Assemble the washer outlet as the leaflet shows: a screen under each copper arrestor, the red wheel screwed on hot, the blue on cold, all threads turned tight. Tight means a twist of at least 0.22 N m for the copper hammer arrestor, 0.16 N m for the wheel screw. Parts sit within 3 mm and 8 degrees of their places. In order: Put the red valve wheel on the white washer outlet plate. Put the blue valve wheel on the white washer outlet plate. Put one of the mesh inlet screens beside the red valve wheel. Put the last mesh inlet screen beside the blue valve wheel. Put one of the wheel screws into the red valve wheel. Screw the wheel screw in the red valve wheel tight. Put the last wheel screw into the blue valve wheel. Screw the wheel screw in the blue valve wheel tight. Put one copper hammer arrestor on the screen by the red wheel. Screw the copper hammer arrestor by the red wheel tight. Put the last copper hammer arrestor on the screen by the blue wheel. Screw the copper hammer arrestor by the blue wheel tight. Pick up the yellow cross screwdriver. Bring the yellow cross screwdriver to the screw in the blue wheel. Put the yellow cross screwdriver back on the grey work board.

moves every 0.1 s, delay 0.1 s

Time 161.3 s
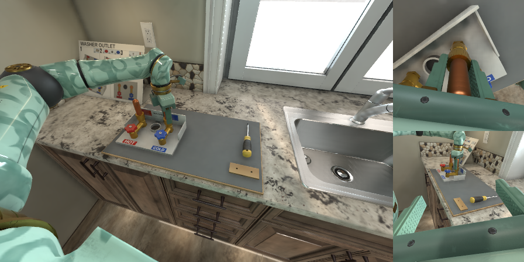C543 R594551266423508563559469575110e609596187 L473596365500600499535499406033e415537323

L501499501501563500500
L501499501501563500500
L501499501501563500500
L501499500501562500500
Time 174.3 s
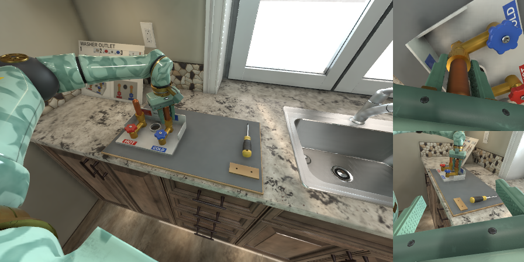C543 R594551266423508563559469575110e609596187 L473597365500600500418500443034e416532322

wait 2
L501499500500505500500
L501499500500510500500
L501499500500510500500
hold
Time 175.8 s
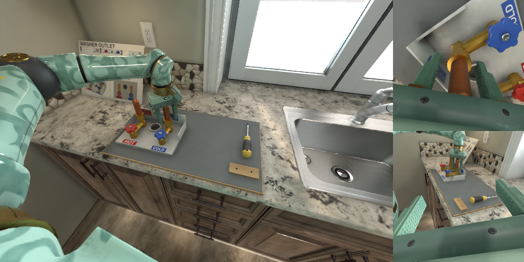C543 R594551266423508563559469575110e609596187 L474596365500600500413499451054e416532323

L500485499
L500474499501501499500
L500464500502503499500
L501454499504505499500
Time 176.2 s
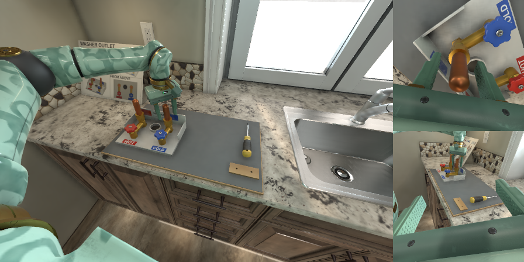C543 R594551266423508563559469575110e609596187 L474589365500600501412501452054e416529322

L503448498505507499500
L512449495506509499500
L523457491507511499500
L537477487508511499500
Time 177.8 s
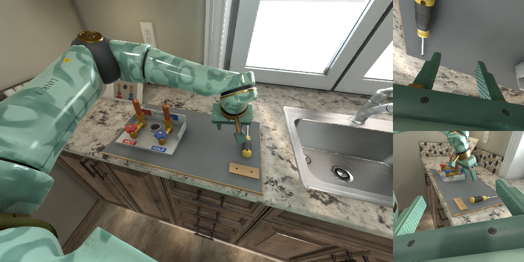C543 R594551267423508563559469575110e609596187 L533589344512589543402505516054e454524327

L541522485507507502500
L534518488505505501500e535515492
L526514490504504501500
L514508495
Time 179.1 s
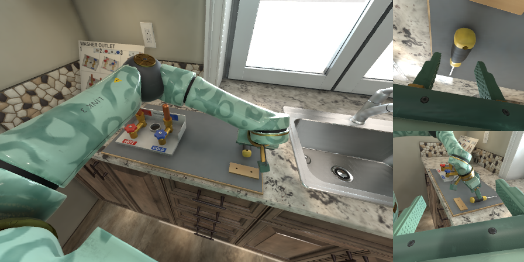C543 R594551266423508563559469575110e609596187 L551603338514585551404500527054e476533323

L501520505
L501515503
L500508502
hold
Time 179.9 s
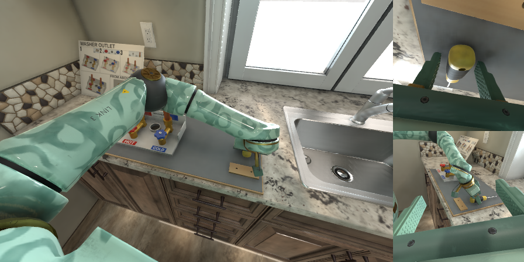C543 R594551266423508563559469575110e609596187 L551612340515585551404500528051e476539323

L500499500500500500463
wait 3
L499498499
L499490499
L499480499
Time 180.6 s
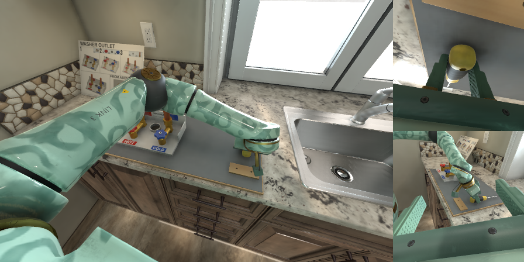C543 R594551266423508563559469575110e609596187 L551612340515585550404500528032e476539323

L495470496500497496500
L487464493499492491500
L473462488497485485500e464485510
L462462484495479479500
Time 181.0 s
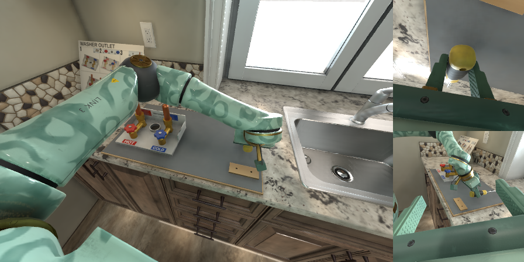C543 R594551266423508563559469575110e609596187 L549601339517584551403506523032e472532324

L456460485492474474500
L455457488490471472500
L457454493489471471500
L459452497489472472500
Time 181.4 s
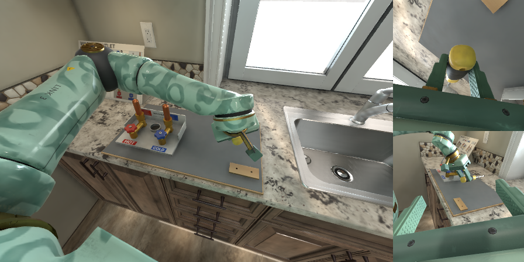C543 R594551266423508563559469575110e609596187 L532584333528582550409539487032e449529328

L459451502488474473500
L459452506487476475500
L457453509487477476500
L456454510487479477500
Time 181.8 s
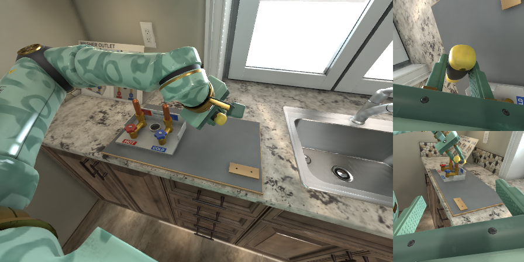C543 R594551266423508563559469575110e609596187 L515564333540577549442563449032e424529325

L455456512487481479500
L453458513487482480500
L451460514487482481500
L449463514487484482500
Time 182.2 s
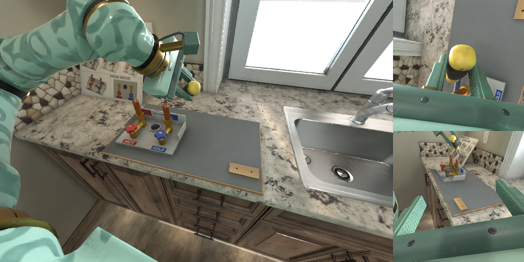C543 R594551266423508563559469575110e609596187 L497546338550572548479563425032e402531315

L448465515487485482500
L447467515488486483500
L445471514488486484500
L443477513488487485500
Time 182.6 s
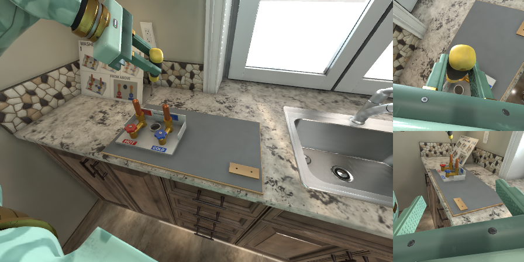C543 R594551266423508563559469575110e609596187 L476532344557568546512549414032e386533300

L442488513487488485500
L442502514487489486500
L450522516487489486500
L460538517488489487500
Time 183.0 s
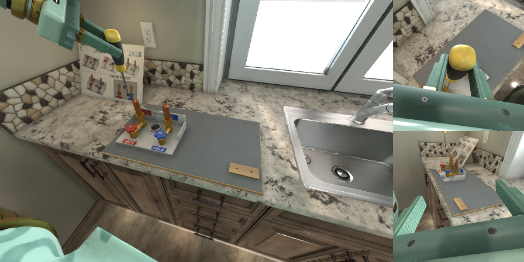C543 R594551266423508563559469575110e609596187 L453527349564563544536527411032e376535284

L472546517488490488500
L481546515490492490500
L489541510493494494500e497505491
L495532505496497497500e498505494
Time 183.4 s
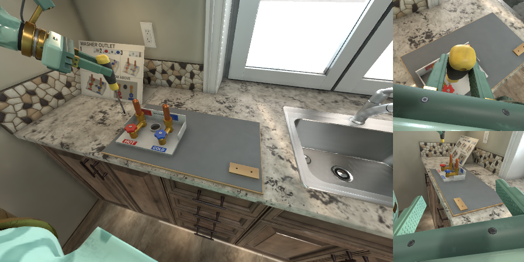C543 R594551266423508563559469575110e609596187 L440544356569559543551504414032e371535272

L498518501
hold
hold
hold
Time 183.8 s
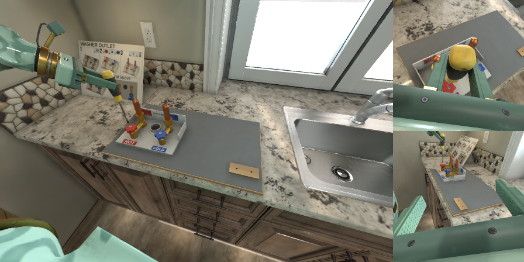C543 R594551267423508563559469575110e609596187 L438553358569558543553499415032e371537270

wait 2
L501501499
L502503499
L502504498
L502505498
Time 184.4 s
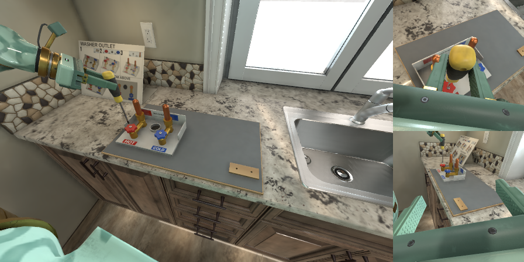C543 R594551267423508563559469575110e609596187 L439554358569558543553499415032e371537270

L501505499
L501505499
L500505499
L500505499
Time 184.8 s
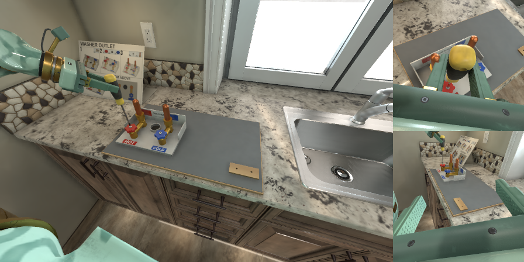C543 R594551267423508563559469575110e609596187 L440556357569558543553499415032e370537270

hold
hold
L500500500
hold
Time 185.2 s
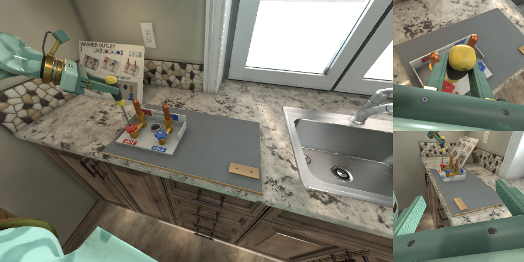C543 R594551267423508563559469575110e609596187 L439557357569558543553499415032e370537269

L500500500
hold
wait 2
L500500499500502500500
L501501500499507501500
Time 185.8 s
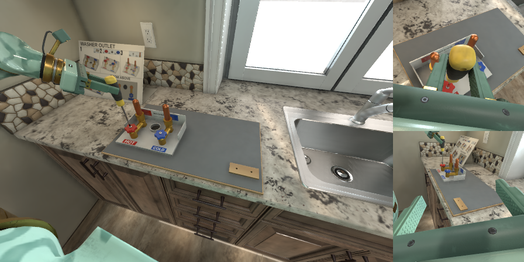C543 R594551267423508563559469575110e609596187 L439557357569558543553499415032e370537269

L501502500499512501500
L500503500499514500500
L501503499500514500500
L501503499500513500500
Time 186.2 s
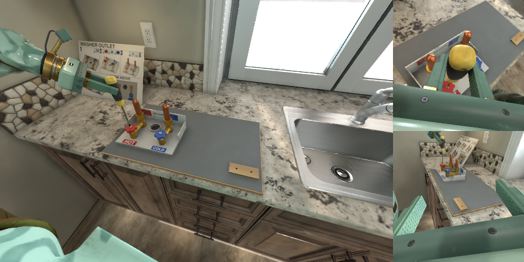C543 R594551267423508563559469575110e609596187 L439557357575558530538499408032e371537274

L500503498500513500500
L500503498500514500500
L500503500499514500500
L501503500499514500500
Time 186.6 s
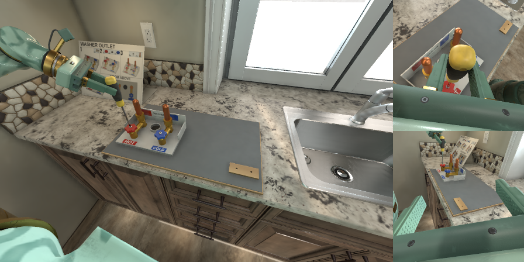C543 R594551267423508563559469575110e609596187 L440557356580558516520500402032e373537279

L501503500499514500500
L501503498500514500500
L501503498500514500500
L501503499499514500500
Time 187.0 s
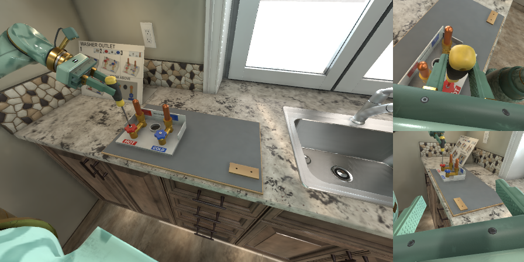C543 R594551267423508563559469575110e609596187 L439557356581559500501500400032e377538287

L502503499499513500500
L502503499499510500500
L501503499499507499500
L501503499499506499500
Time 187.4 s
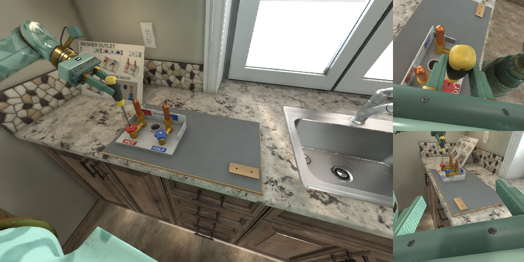C543 R594551267423508563559469575110e609596187 L440557356580559488486499401032e380538293

L500500500500500500500
hold
hold
hold
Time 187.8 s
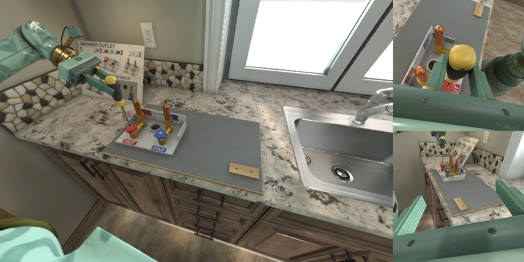C543 R594551267423508563559469575110e609596187 L440557356580559487485499401032e381538294

hold
L500499500
L500494500500498500500
L502489500500496500500
L514490497500495500500
L527496493500494499500
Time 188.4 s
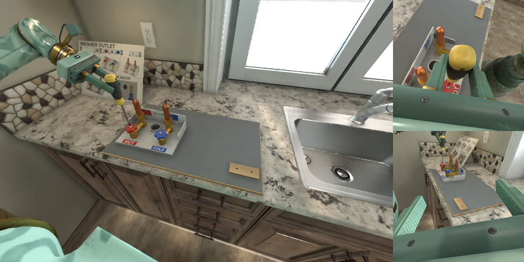C543 R594551266423508563559469575110e609596187 L440555356580559489487499401032e381538293

L539499488501491499500
L544499486501488499500
L545499486500487499500
L542499487500488499500
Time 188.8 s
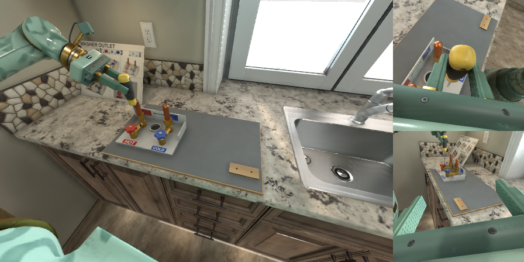C543 R594551267423508563559469575110e609596187 L454554352581559499500500400032e378538289

L536499490500491499500
L528499492500494499500
L516499495
L506499498
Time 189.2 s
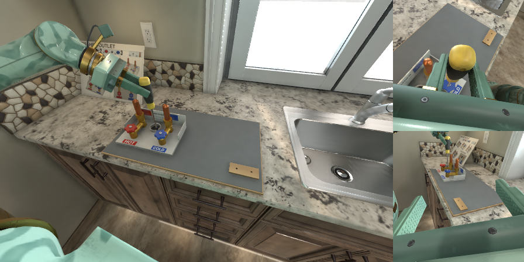C543 R594551267423508563559469575110e609596187 L469554348580559510513499401032e378538289

L499499500500500499500
hold
hold
hold
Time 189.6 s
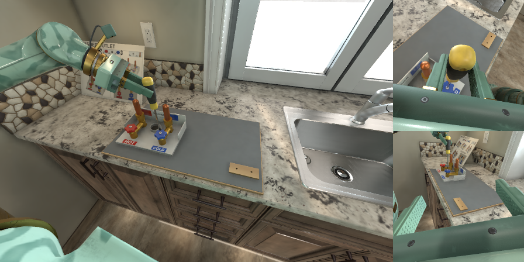C543 R594551267423508563559469575110e609596187 L470554347581558511514499401032e378538289

hold
L501501500500500501500
L500504500
L500505499500500501500
L500505499500500501500
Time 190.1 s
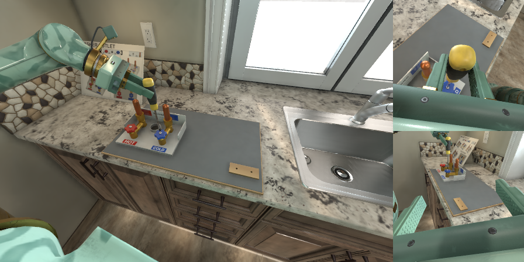C543 R594551267423508563559469575110e609596187 L470555347580559511514499401032e378538290

L500505499
L500505500
L499504500
hold
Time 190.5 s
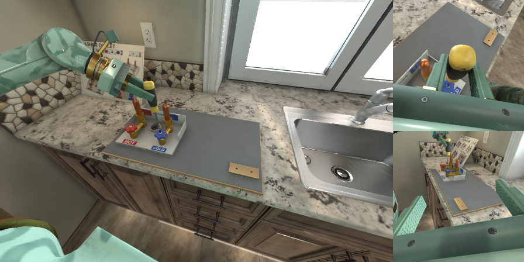C543 R594551267423508563559469575110e609596187 L471557347580559511514499401032e378538290

L500500500
hold
hold
hold
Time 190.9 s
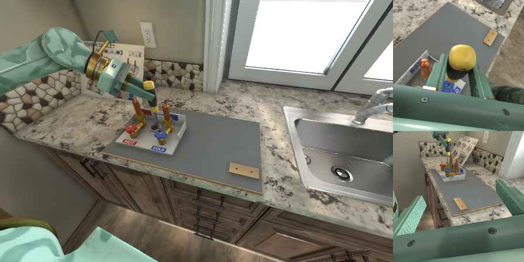C543 R594551267423508563559469575110e609596187 L471557347580559510514499401032e378538289

hold
hold
L501500501499503501500
L501502501499508501500
L499502499500512500500
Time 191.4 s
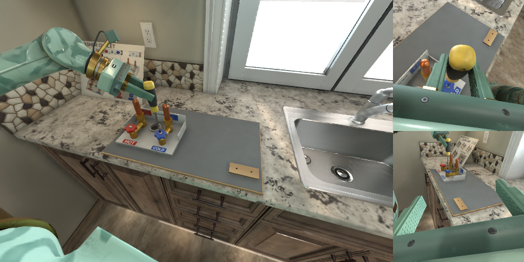C543 R594551267423508563559469575110e609596187 L471557348580559509512499401032e379538290

L500502499500513500500
L499503499500513500500
L501503498500513501500
L500503498500514500500
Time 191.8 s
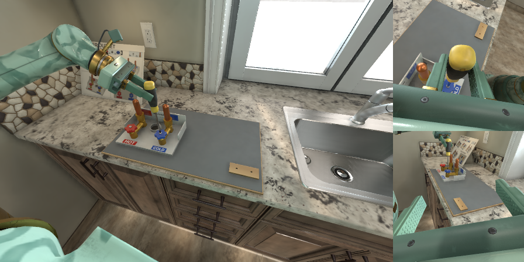C543 R594551267423508563559469575110e609596187 L471557347580559495495499400032e382539295

L500503498500514500500
L500503499499514500500
L500504499499514500500
L500503499499514500500
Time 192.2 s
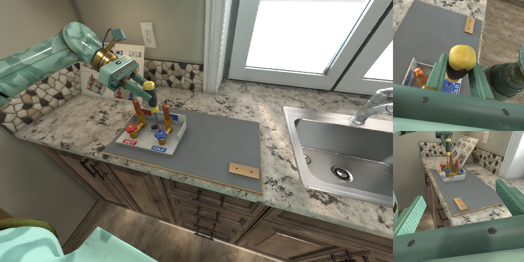C543 R594551267423508563559469575110e609596187 L470557347578559480475499403032e386540301

L500503498500514500500
L500504497500513500500
L500504499499513500500
L502503498499514501500
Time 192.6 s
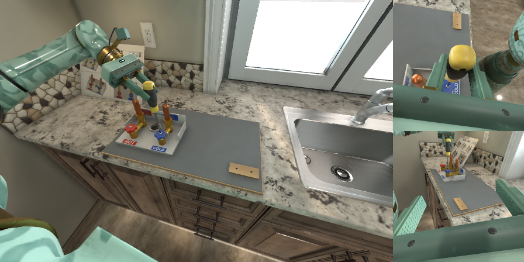C543 R594551267423508563559469575110e609596187 L470557347573559465457500410032e391540307

L502503498499515501500
L501504498499515500500
L499503498499514499500
L499503498499512499500
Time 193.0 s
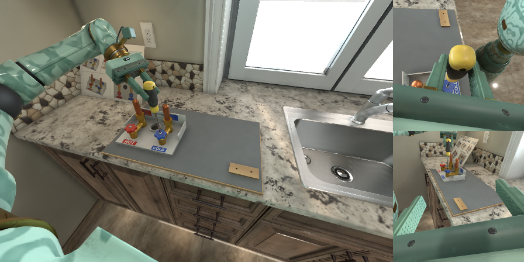C543 R594551267423508563559469575110e609596187 L470557346564560452440499420032e398539313

L501503498499509500500
L501503498499507500500
L500500500500498500500
hold
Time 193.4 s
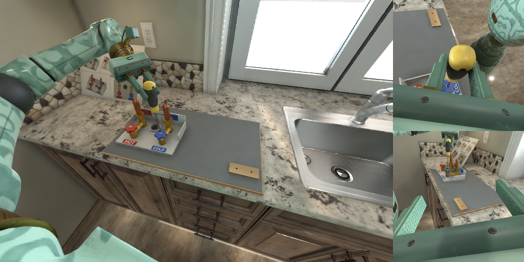C543 R594551267423508563559469575110e609596187 L470557346558560444431499428032e403538316

hold
hold
hold
L500494500500498500500
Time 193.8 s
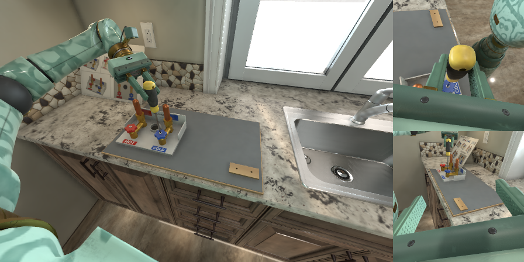C543 R594551267423508563559469575110e609596187 L470557346560560446434499425032e401539315

L501488499501497499500
L513487496506498499500
L528491493512501499500
L542501489518504499500
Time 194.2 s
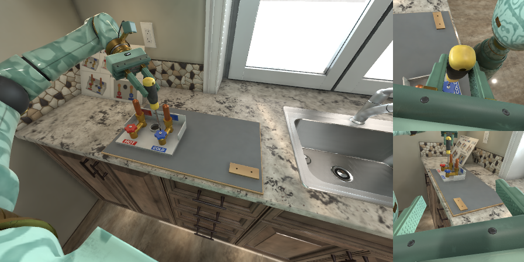C543 R594551267423508563559469575110e609596187 L472553346561561450436502423032e401538314

L549511484524506499500
L551519480528508500500
L550524480529509501500
L548529481530510503500
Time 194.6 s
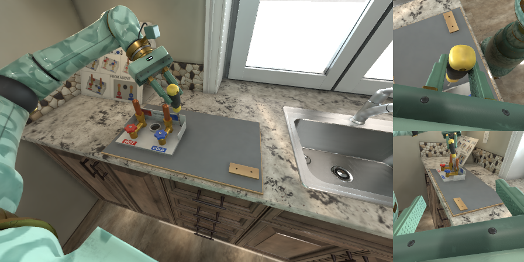C543 R594551267423508563559469575110e609596187 L491557340558574467430525433032e404539317

L547533483530512505500
L545536485530513507500
L545539488530513509500
L543541493530514510500
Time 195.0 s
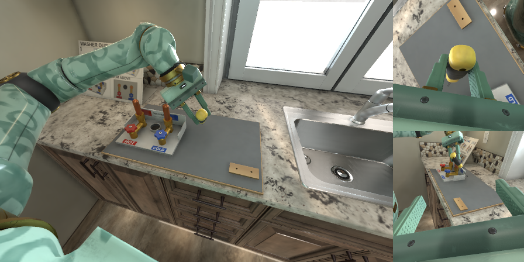C543 R594551267423508563559469575110e609596187 L510571333549587492418543461032e414541322

L541542498529515512500
L541542503528515514500
L543541507527514516500
L542538512525514517500
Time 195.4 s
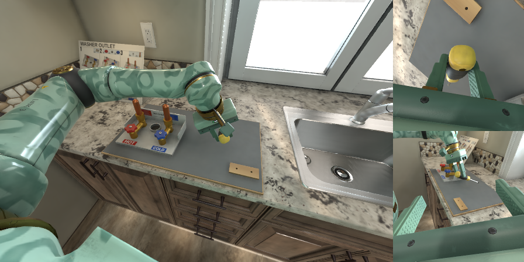C543 R594551267423508563559469575110e609596187 L527588332536591520407537496032e436540328

L540535515523513517500
L538531516519510515500
L532526514515508512500
L522521511510506509500
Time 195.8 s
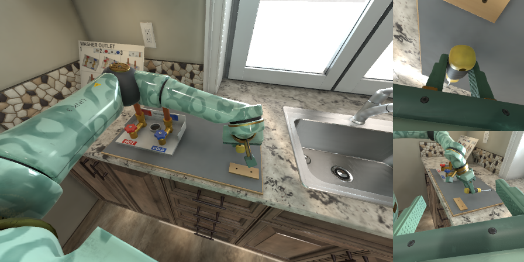C543 R594551267423508563559469575110e609596187 L544603337520588543403512521032e464539327

L513518508507504506500e526503491
L506511505
hold
hold
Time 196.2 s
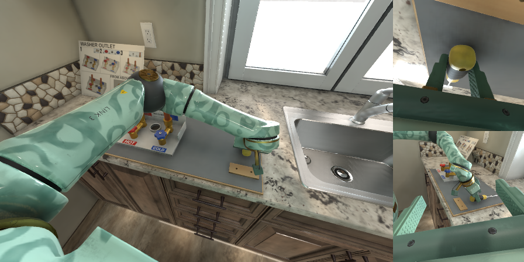C543 R594552267423508563559469575110e609596187 L551611341515585551404501528032e475540323

hold
hold
L500501499
L500504499
L500505500
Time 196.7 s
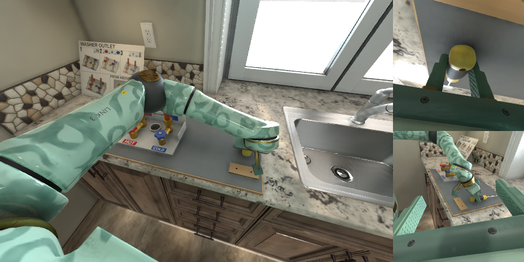C543 R594552267423508563559469575110e609596187 L551611341515585551404501528032e475541324

L500505500
L500499500
hold
hold
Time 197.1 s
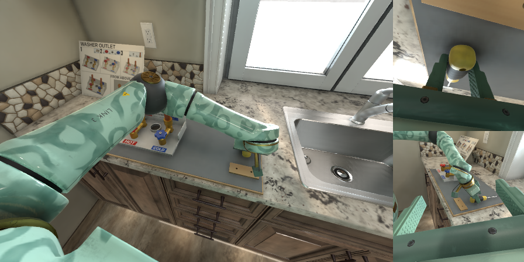C543 R594552267423508563559469575110e609596187 L551612341515585551404501528032e476541323

hold
hold
hold
L500500500500500500528
hold
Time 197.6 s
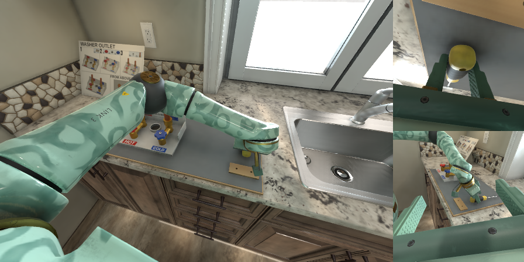C543 R594552267423508563559469575110e609596187 L551612341515585551404501528032e476541323

hold
L499499500
hold
hold
L500499499
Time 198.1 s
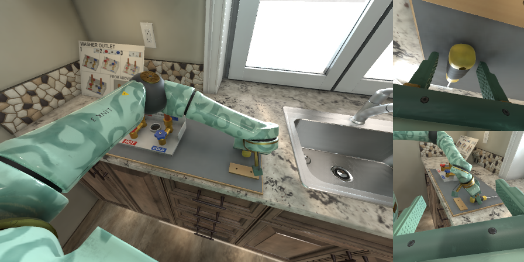C543 R594552267423508563559469575110e609596187 L551612341515585551404501528060e475541323

L500493498
L499485496
L497476491
L496469487
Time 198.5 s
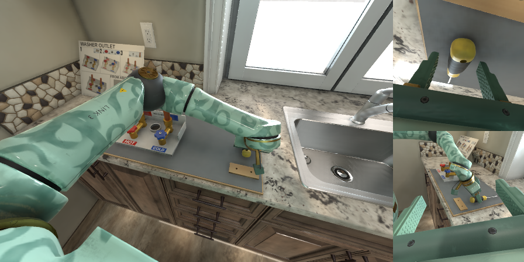C543 R594552267423508563559469575110e609596187 L551608340515585551404501528060e475539324

L496461486
L495457486
L495455486
L495458488e494474497
